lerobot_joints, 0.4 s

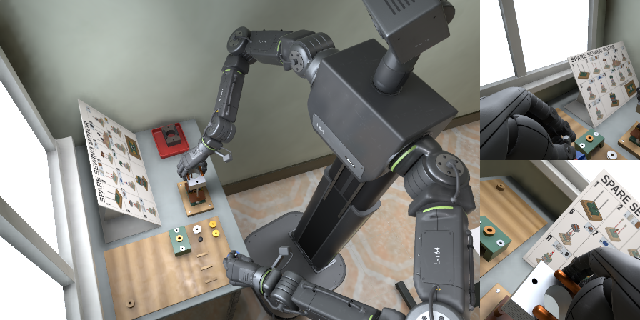R joints 0 63 -43 121 6 -55 74, 392 -278 164, 2 4 -100, 99 -14 1, 50, tips 12 8 105, 17 71 105, 4 71 105, -11 70 102, -23 71 92. L joints 93 48 -131 111 77 3 47, 444 64 293, -25 -57 -78, -86 51 -10, 1, tips 13 -31 105, 21 -45 106, 5 -45 106, -9 -36 47, -18 -35 43. Torso joints 941. Base. Camera 661 303 1220, -34 -44 -83, -85 52 8
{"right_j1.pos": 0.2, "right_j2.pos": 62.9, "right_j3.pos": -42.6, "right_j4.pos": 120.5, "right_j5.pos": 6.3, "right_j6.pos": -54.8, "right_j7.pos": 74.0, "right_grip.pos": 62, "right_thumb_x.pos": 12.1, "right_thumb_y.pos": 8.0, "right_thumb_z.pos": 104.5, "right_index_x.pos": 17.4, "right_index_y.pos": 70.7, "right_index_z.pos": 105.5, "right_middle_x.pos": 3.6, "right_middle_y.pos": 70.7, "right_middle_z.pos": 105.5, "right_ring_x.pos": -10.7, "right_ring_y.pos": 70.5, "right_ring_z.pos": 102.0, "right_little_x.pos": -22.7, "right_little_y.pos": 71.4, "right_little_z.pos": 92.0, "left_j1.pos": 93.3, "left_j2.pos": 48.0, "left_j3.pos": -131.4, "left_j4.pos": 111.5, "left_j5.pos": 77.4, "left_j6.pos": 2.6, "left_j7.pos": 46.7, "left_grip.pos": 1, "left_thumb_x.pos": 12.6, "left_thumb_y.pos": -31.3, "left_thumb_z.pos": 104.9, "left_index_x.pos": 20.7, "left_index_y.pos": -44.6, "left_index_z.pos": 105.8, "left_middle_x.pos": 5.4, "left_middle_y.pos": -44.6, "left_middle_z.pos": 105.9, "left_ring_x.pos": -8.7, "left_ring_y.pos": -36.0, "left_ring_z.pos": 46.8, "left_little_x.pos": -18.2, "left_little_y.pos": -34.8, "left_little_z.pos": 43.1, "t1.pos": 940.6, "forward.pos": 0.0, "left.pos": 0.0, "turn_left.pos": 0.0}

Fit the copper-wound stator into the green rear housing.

{"right_j1.pos": -1.1, "right_j2.pos": 57.9, "right_j3.pos": -43.9, "right_j4.pos": 112.9, "right_j5.pos": 1.6, "right_j6.pos": -50.2, "right_j7.pos": 73.9, "right_grip.pos": 44, "right_thumb_x.pos": 15.1, "right_thumb_y.pos": 49.0, "right_thumb_z.pos": 91.5, "right_index_x.pos": 16.8, "right_index_y.pos": 47.0, "right_index_z.pos": 101.2, "right_middle_x.pos": 3.6, "right_middle_y.pos": 56.7, "right_middle_z.pos": 102.5, "right_ring_x.pos": -9.7, "right_ring_y.pos": 64.5, "right_ring_z.pos": 102.0, "right_little_x.pos": -22.8, "right_little_y.pos": 70.7, "right_little_z.pos": 92.0, "left_j1.pos": 93.2, "left_j2.pos": 48.1, "left_j3.pos": -131.2, "left_j4.pos": 111.6, "left_j5.pos": 77.4, "left_j6.pos": 2.6, "left_j7.pos": 46.6, "left_grip.pos": 0, "left_thumb_x.pos": 15.6, "left_thumb_y.pos": -43.2, "left_thumb_z.pos": 101.0, "left_index_x.pos": 19.1, "left_index_y.pos": -39.1, "left_index_z.pos": 103.8, "left_middle_x.pos": 5.0, "left_middle_y.pos": -39.5, "left_middle_z.pos": 103.4, "left_ring_x.pos": -8.9, "left_ring_y.pos": -35.4, "left_ring_z.pos": 47.1, "left_little_x.pos": -17.6, "left_little_y.pos": -34.0, "left_little_z.pos": 43.8, "t1.pos": 940.9, "forward.pos": 0.0, "left.pos": 0.0, "turn_left.pos": 0.0}
